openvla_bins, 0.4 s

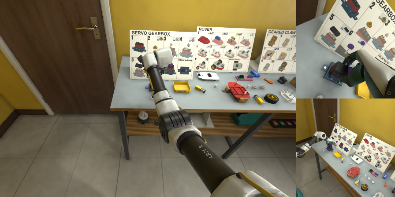R 47 -117 806, -4 71 70, 2 -70 71, 27, tips 15 26 124, 24 68 125, 6 69 125, -10 40 66, -21 39 59. Base. Head -22 38. Camera 1353, 4 -71 -70

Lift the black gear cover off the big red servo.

128 127 127 128 128 128 28 131 147 115 127 117 122 128 117 122 128 128 125 129 128 126 128 128 128 128 128
